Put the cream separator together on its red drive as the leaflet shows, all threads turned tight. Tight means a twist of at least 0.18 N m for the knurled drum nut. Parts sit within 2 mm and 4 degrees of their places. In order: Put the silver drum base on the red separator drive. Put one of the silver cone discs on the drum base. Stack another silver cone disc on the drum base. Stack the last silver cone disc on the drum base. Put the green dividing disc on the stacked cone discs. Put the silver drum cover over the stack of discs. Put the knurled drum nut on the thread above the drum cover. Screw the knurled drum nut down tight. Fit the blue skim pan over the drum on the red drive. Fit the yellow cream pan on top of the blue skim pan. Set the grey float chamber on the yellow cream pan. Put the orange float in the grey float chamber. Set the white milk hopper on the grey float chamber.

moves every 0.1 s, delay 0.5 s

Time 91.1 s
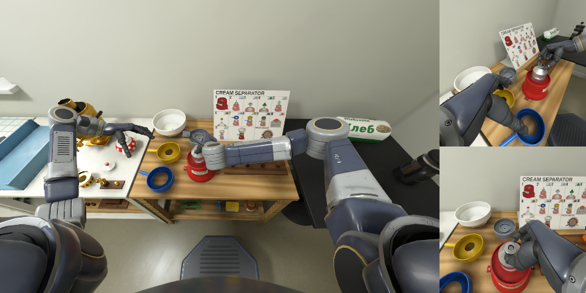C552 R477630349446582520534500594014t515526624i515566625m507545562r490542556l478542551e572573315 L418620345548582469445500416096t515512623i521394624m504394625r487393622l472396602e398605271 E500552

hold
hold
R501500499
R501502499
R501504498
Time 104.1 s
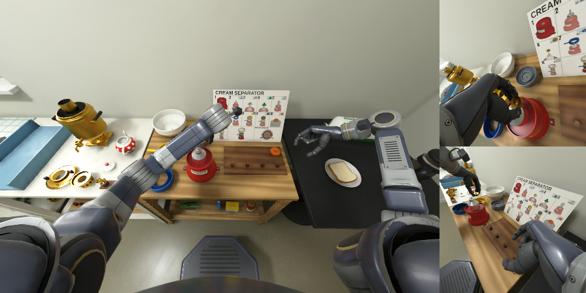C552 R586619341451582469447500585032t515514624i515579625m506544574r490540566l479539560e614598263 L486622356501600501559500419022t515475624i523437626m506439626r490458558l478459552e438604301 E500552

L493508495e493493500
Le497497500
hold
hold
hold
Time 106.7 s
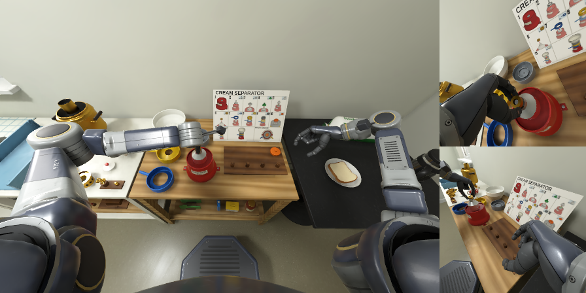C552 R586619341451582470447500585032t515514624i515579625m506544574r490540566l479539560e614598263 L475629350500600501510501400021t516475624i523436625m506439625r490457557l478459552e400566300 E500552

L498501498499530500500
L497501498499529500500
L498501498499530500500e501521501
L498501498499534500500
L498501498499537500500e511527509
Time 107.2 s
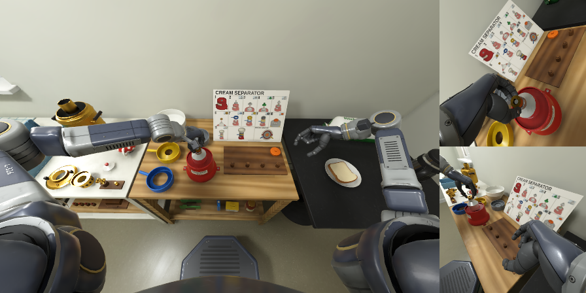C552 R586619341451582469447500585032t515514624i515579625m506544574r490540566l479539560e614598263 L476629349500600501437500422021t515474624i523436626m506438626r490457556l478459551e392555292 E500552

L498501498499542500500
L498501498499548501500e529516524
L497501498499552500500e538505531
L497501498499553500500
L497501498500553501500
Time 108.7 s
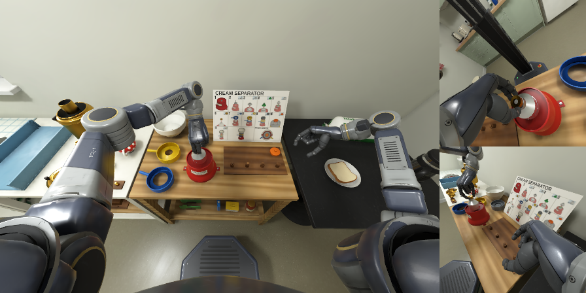C552 R586620341451582470447500585032t515514624i515579625m506544574r490540566l479539560e613598263 L475630350501600500489500599021t515474624i523436626m506438626r490457556l478459551e432566316 E500552

hold
hold
L499499499500500500500
hold
hold
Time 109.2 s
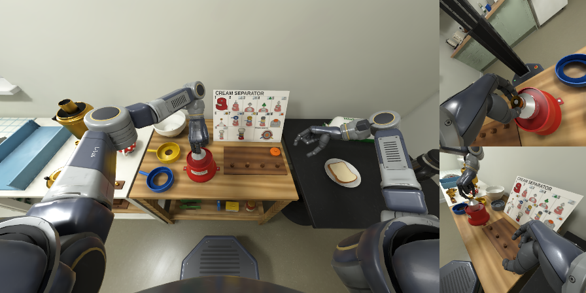C552 R586619341451582469447500585032t515514624i515579625m506544574r490540566l479539560e614598263 L476629349502600501490499600022t514474625i523436626m506438626r490457556l478459551e433566316 E500552

hold
Lt501494498i500505498m500504499
Lt500498500i500501500m500501500
Lt500501500i500499500m500499500
Lt500502500i499497500m500497500
Lt500503500i500496500m500496500
Lt500505500i500494500m500493500r500500501l500500501
L499500498t500504500i500494500m500490499r500502503
Lt500501500m500491499r500503504l501502505
Lm500496500r500501505l501501503
Lm500501500r500501503l501502504
L499500499500493501500m500502500r500500502l501501503
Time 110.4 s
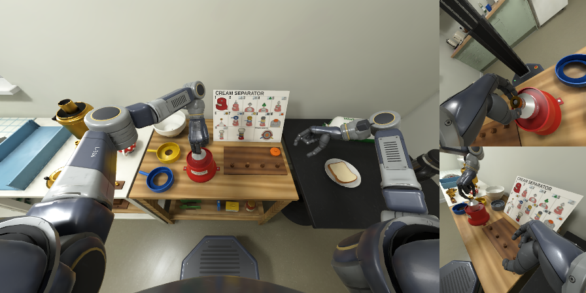C552 R586619341451582469447500585032t515514624i515579625m506544574r490540566l479539560e614598263 L476629349502600501490499600028t514477625i523432626m506435626r490457556l478459551e433566316 E500552

L498500499500474501500r500500502
L497501499500457500500r500500502e464508489
L497500498499450500500r500500502l500500502
L498499498499449499500r500500502e453509478
L499499499500449499500r500500502
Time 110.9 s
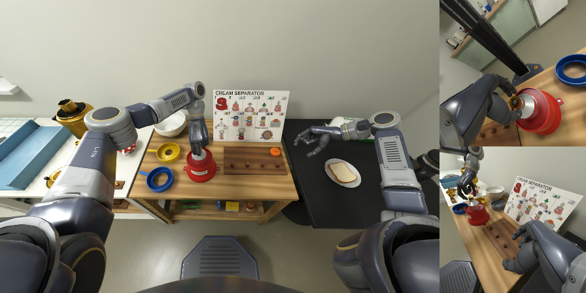C552 R586619341451582469447500585032t515514624i515579625m506544574r490540566l479539560e614598263 L476629349501600501487499599037t515479625i523427626m506427625r490460562l479461557e432566316 E500552

L499499499500449499500e455504471
L500499499501449499500
L499500498501450500500e465495471
L499499498500454499500
L500499499500458499500e484472488
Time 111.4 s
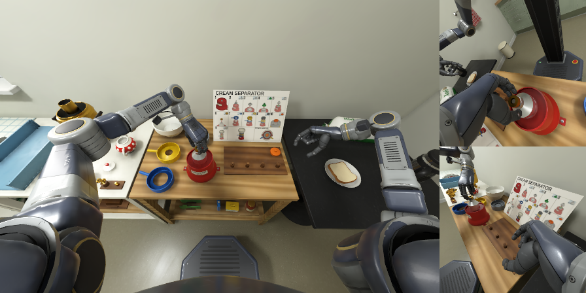C552 R586619341451582469447500585032t515514624i515579625m506544574r490540566l479539560e614598263 L475630349500600500420500560036t515479625i523427626m506427625r490460565l479461559e415570308 E500552

L500500499500464500500
L500499499500470500500e500464501
L500499499500474499500
L500499499500475499500e512463508
L499499499500475499500
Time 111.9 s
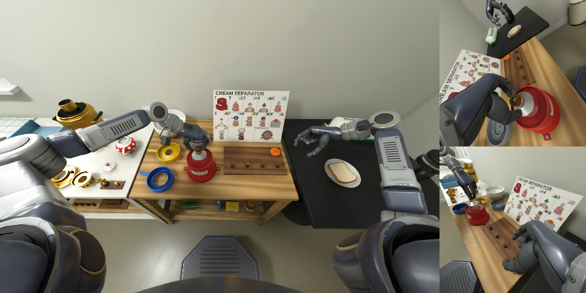C552 R586619341451582470447500585032t515514624i515579625m506544574r490540566l479539560e614598263 L475630350500600500406500466036t515479625i523427626m506427625r490460566l479461559e393564293 E500552

L500500498500474499500
L500501498500473500500
L500499500500473500500
L499499500500466500500e511517513
L500499500500456500500
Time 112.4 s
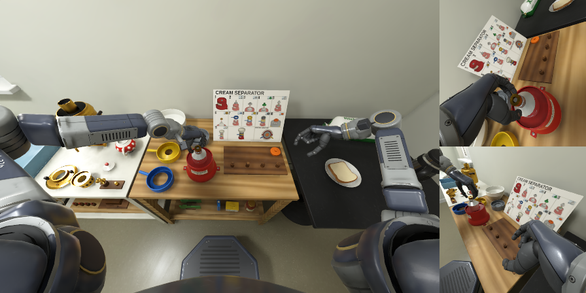C552 R586619341451582470447500585032t515514624i515579625m506544574r490540566l479539560e614598263 L475630349500600500434500425036t515479625i523427626m506427625r490460566l479461559e395546294 E500552

L500499500501450500500e532517527
L500500500500449500500
L500499500500449500500e542515526
L499500498500449500500
L499500498500449500500e543519518
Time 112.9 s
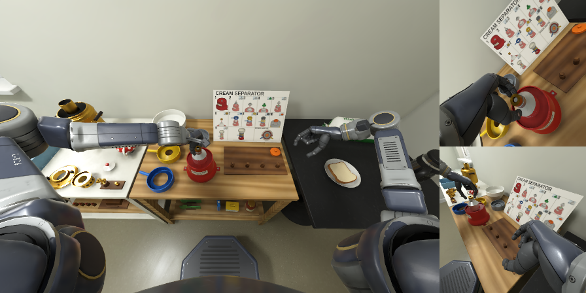C552 R586620342451582470447500585032t515514624i515579625m506544574r490540566l479539560e614599263 L475630349500600500490500400036t515479625i523427626m506427625r490460566l479461559e401554300 E500552

L499501498499448500500e541507515
L499501498498449500500e541489513
L500499498499450500500e540478511
Re500499501 L500498499500464500500e528481506
L499498499500485500500
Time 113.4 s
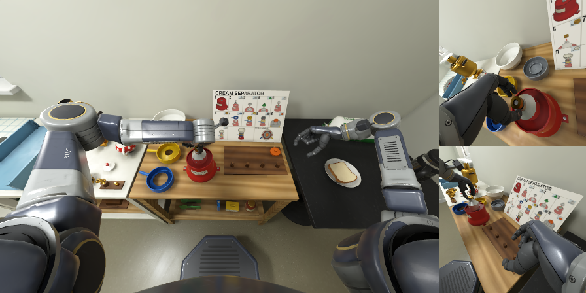C552 R586619341451582469447500585032t515514624i515579625m506544574r490540566l479539560e614598263 L475629350501600501569500428036t515479625i523427626m506427625r490460566l479461559e417561311 E500552

L498499499500497500500
hold
L499500499
Le500504500
Lt501499500e498511500
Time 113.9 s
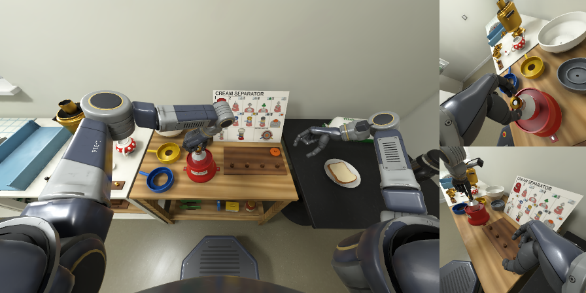C552 R586620341451582469447500585032t515514624i515579625m506544574r490540566l479539560e614599262 L475630349500600501600500500036t515479625i523427626m506427625r490460566l479461559e436557317 E500552

Le497516499
L499500499t500494500i500506500m500505500
L501500499e502506500
Lt500499500i500506500m500505500e502506500
L500500499i500506500m500505500
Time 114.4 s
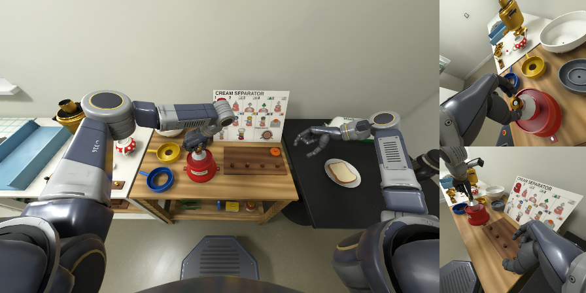C552 R586619341451582469447500585032t515514624i515579625m506544574r490540566l479539560e614598263 L475629349500600500600500500036t515479625i523427626m506427625r490460566l479461559e436558317 E500552

Li500506500m500505500
Li500506500m500505500
L499499499500512500500i500500499m500505500
L500500499500533500500t500494499i500503499m500501499e486487498
L500500499500547500500t500489498i500504499m500501499r500500498l500499498
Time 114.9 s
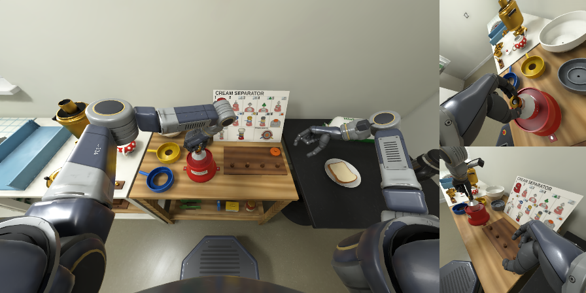C552 R586620341451582469447500585032t515514624i515579625m506544574r490540566l479539560e614598263 L476630349500600500600500500027t515476625i523434626m506433625r490460566l479461559e436562317 E500552

L499499499500551500500t501487497i499507498m500503498r500500497l501500497e470481492
L499499499500552500500t500491498l501499497
L499499499500552500500t500493499m500503499r500500497l501499497e460482484
L499499499500552499500r500500497e460482480
L499499498500552499500t501491498l500500498
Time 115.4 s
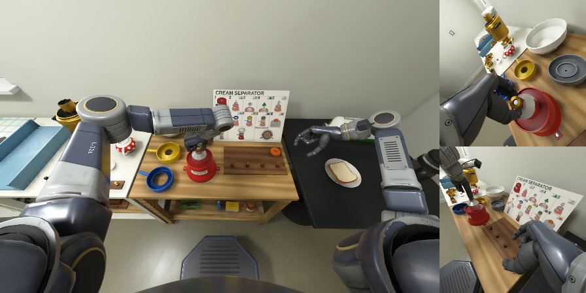C552 R586619341451582469447500585032t515514624i515579625m506544574r490540566l479539560e614598263 L476630349500600500595500468024t515476625i524436626m506438625r490460566l479461559e433559316 E500552

L499499498500552500500t501489498i499508498m500503499r500500497l500500498e462486474
L500500498500551500500t501489497l500500498e470481475
L500500498500544499500r500499497l500499498
L499499498500532499500i499510497m500504498l500499498e493483489
L499499499500524499500t500491498r500499498
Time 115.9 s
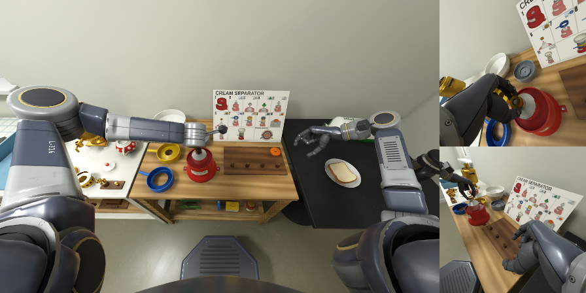C552 R586620341451582469447500585032t515514624i515579625m506544574r490540566l479539560e614598263 L476630350500600500526500403023t515475625i524436625m506438625r490460561l479460555e414550309 E500552

L499500499499521499500e501488497
L499500499499520499500e499497498
L499499499500520500500r500499499l500499499e492511497
L499499499500520500500
L499500499499521500500
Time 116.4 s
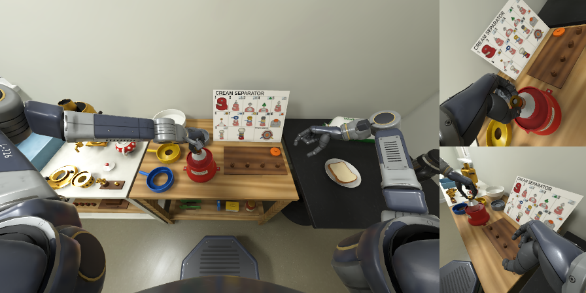C552 R586619341451582469447500585032t515514624i515579625m506544574r490540566l479539560e614598262 L476630349499600501446500416022t515473624i524435626m506437625r490459557l478459552e401538297 E500552

L499500499499522500500
L499499498499522499500
L499499498500529500500e500535502
L499499499500538500500
L499499499499544500500t502490498m500504499r499499500e520528517
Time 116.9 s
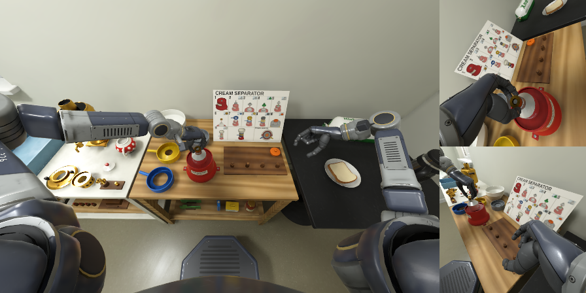C552 R586620341451582470447500585032t515514624i515579625m506544574r490540566l479539560e614598263 L476630349499600501418500443022t515474624i524436626m506437625r490458556l478458551e396546295 E500552

L499500499500548500500
L499500499500551500500t502491498m500503499e540508530
L499499498500553500500t501493498i498509497
L498499499501553501500t501491498e551498529
L498500499500552501500t501492498m500502499
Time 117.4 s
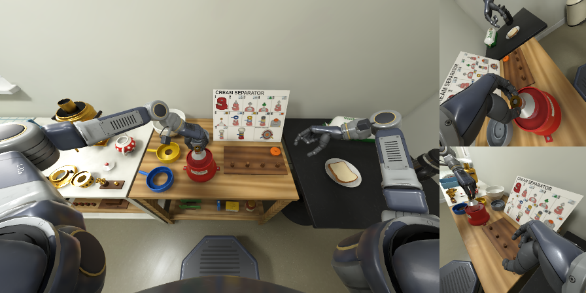C552 R586619341451582469447500585032t515514624i515579625m506544574r490540566l479539560e614598263 L476630350500600501400500492022t515474624i524436626m506437625r490458556l478458551e395562295 E500552

L498499499500544501500t501491498e547492519
L498499499500524500500t501490498i499510498m500503499
Li499509498m500502500
L498499499t501493499i499508498m500501500
Lt501492498m500502499
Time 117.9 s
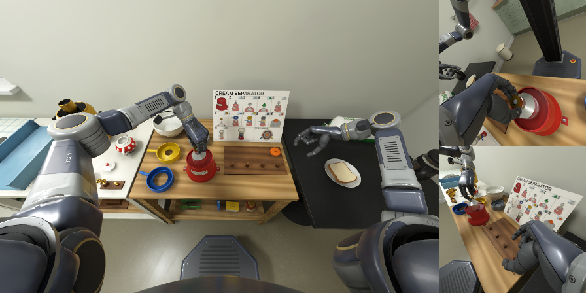C552 R586620341451582470447500585032t515514624i515579625m506544574r490540566l479539560e614599262 L476631349500600501436500577022t516474624i524436625m506438625r490457556l478458551e416567310 E500552

Lt501495499i499505498m500501499
Lt500499500i500501500m500501500
Lt500501500i500499500m500499500
Lt500502500i500497500m500497500
Lt500504500i500496500m500496500
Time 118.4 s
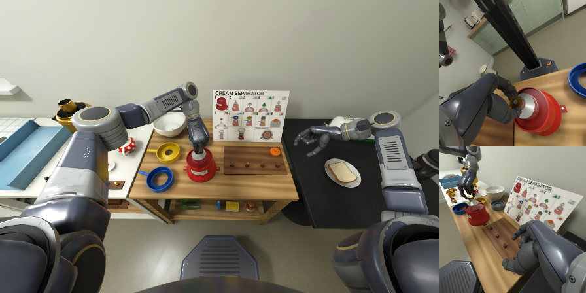C552 R586619341451582470447500585032t515514624i515579625m506544574r490540566l479539560e614598263 L476630349501600500463500593023t515475624i524436626m506438625r490457556l478458551e428565314 E500552

Lt500506500i500492500m500492500r500501501l500501501
Lt500503500i500494500m500492500r500500503
Lt500501500m500493500r500501504l501502505
Lt500499500m500497501r500501507l501501503
Lt500499500i499500500m500500501r500502506l501501506
Lt500499500m500501500
Lr500501503l500501504e502507500
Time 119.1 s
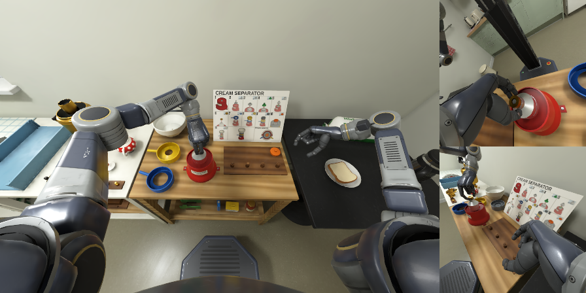C552 R586619341451582469447500585032t515514624i515579625m506544574r490540566l479539560e614598263 L476630350500600500463500593034t515480625i524429626m506431625r490458557l478459551e428565314 E500552

Ll500500502e502510500
L499500498500498500500e499512498
L499500498500481500500l501500501
L499500499500460500500
L498499499500450500500e453511476
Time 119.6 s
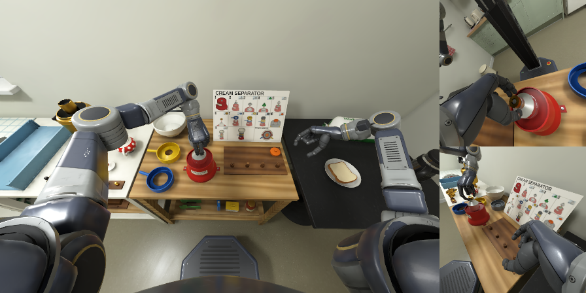C552 R586619341451582469447500585032t515514624i515579625m506544574r490540566l479539560e614598263 L476630350501600500463500593037t515479625i523427626m506427625r490460565l478461558e427566314 E500552

L498499498500448500500
L499499498500447499500e455506469
L500499499501448499500
L500500499500450499500e467497472
L500500498500453499500
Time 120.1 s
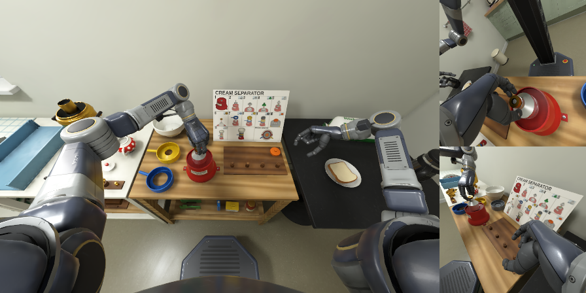C552 R586619341451582469447500585032t515514624i515579625m506544574r490540566l479539560e614598262 L476630349500600500423499564037t515479625i523427626m506427625r490460566l479461560e414572308 E500552

L499499498500459500500e482480486
L499499499500465500500
L500500499500468499500e496471500
L500500499500470499500
L500499498500470500500
